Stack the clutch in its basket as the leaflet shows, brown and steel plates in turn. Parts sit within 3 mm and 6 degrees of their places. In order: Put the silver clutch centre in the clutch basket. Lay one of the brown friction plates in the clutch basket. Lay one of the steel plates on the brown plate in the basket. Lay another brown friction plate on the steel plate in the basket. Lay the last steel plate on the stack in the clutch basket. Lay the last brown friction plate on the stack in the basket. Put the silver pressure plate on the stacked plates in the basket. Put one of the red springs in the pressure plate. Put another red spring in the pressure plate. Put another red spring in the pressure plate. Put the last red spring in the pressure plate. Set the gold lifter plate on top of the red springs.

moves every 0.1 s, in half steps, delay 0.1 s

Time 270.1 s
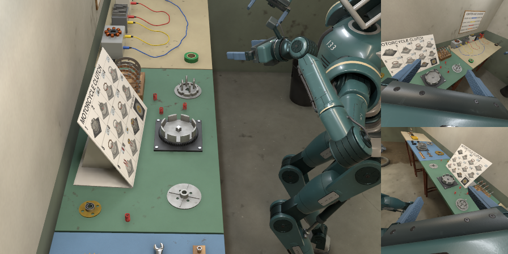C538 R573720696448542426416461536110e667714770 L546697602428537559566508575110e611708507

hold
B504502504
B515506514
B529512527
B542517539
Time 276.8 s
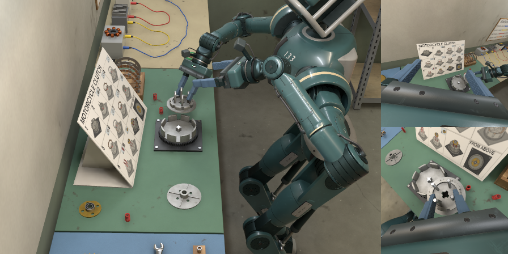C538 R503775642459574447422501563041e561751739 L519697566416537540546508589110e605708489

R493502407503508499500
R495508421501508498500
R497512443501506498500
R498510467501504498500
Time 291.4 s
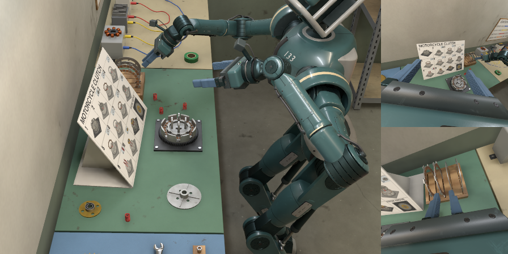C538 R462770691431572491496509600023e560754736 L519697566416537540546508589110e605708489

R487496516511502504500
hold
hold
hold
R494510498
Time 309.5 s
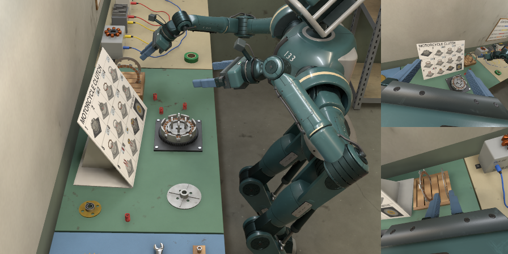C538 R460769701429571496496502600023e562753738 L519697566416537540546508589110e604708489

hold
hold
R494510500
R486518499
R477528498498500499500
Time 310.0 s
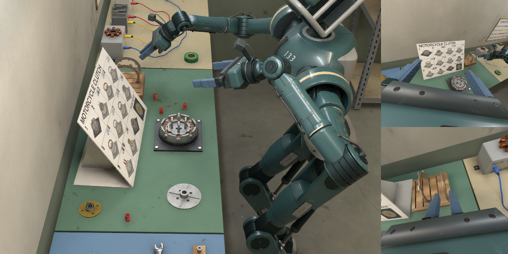C538 R459770702429570497497502600023e561753737 L519697566416537540546508589110e604708489

R473530498498500499490
R477524498
R486514499
R494506500
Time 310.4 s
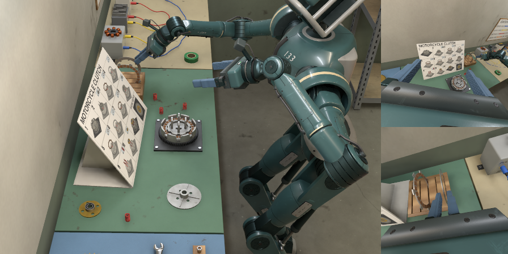C538 R454775701429571496497502600012e559755735 L519697566416537540546508589110e604708489

hold
hold
R500500500500500500488
hold
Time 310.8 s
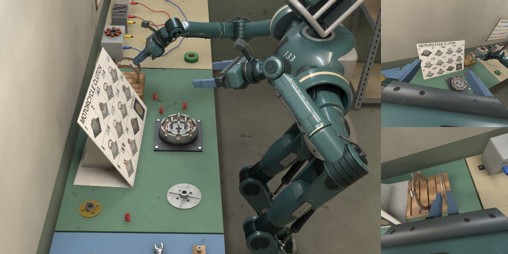C538 R453776701429571496497502600010e559755734 L519697566416537540546508589110e604708489

hold
hold
R500498500
R500488500
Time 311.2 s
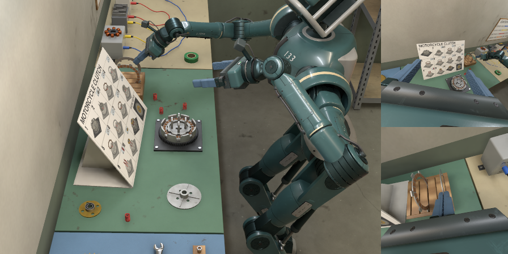C538 R453776701429571496497502600001e559755734 L519697566416537540546508589110e604708489

R502474501
R510456497499500497500
R523446496494500493500
R549450489487500489500
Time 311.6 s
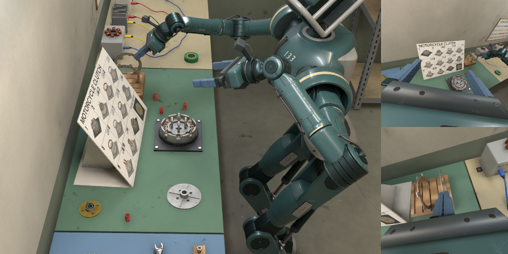C538 R455769701430572496497503600001e558753735 L519697566416537540546508589110e604708489

R576466482483500483500
R592478474479502477500
R597484465475502475500
R594488451470502478500
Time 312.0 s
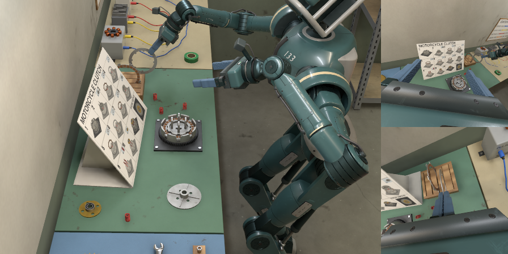C538 R474762695442580484499519598001e564749741 L519697566416537540546508589110e604708489

R586490439469504481500
R573494428467504485500
R557496419465504491500e514528492
R546500415464504494500
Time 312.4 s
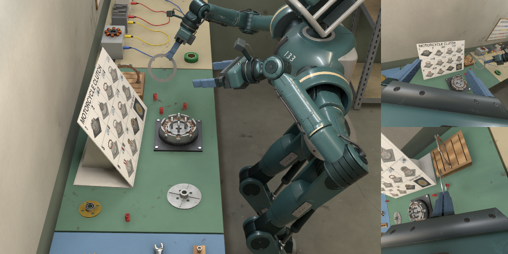C538 R489760683450581468505539592001e568750743 L519697566416537540546508589110e604708489

R536502413462502498500
R528502412463500501500
R524502413464500503500
R519502413464500503500
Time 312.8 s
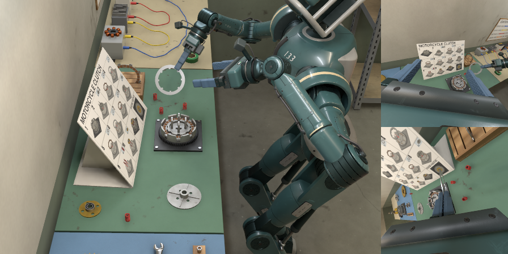C538 R497760664450569448506563578001e570759739 L519697566416537540546508589110e605708489

R519504413463498502500
R519508413463498502500
R518510415465500501500
R516516420463500501500
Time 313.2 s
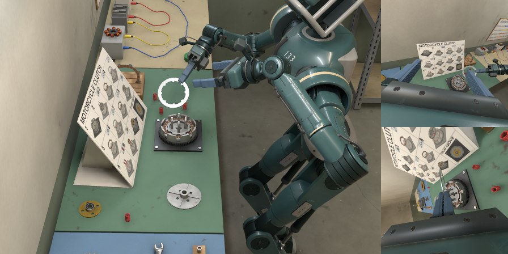C538 R501761643449549429505583555001e574773728 L519697566416537540546508589110e605708489

R518526427464500499500
R516538442465502495500
R515548456466504493500
R514556475468504494500
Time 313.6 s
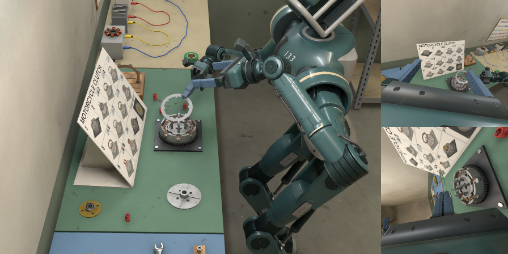C538 R505769630449530419508595530001e585784719 L519697566416537540546508589110e605708489

R511556489474504494500
R506542496484504496500
R503526499493502497500
R502512501
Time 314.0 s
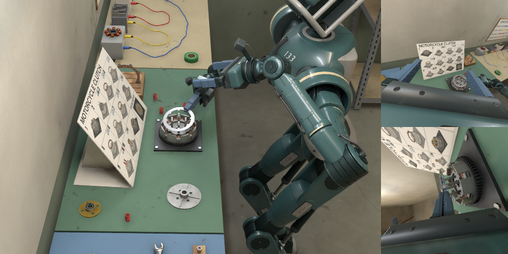C538 R506778628448521417512598517001e593786717 L519697566416537540546508589110e605708489

hold
hold
hold
R497502501
R497508503499500502500
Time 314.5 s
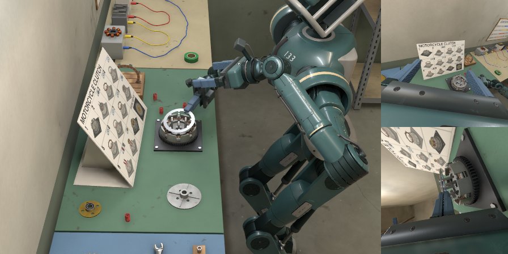C538 R506779628448521417512598517001e593786717 L519697566416537540546508589110e604708489

R499516502
R500520500
R500518500
R500516500
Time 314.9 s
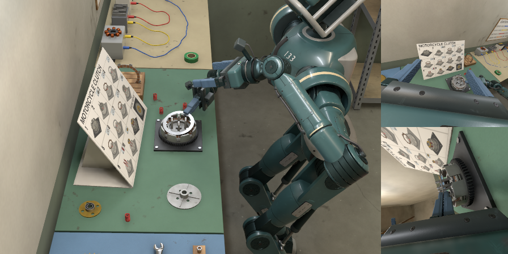C538 R506782629448520417512598517001e594786718 L519697566416537540546508589110e604708489

hold
hold
hold
R500500500502498501510
R500500500502498501508
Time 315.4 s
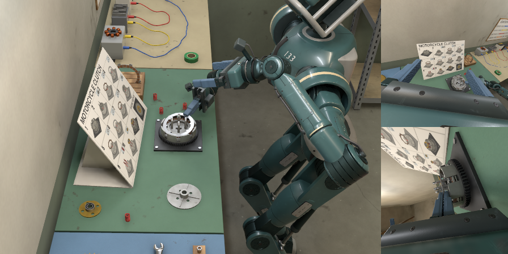C538 R506784629448520417512598517001e595786718 L519697566416537540546508589110e605708489

R500500500500500500500
hold
R501500503 L500508496499500497460
R504500506 L500524489498498495460
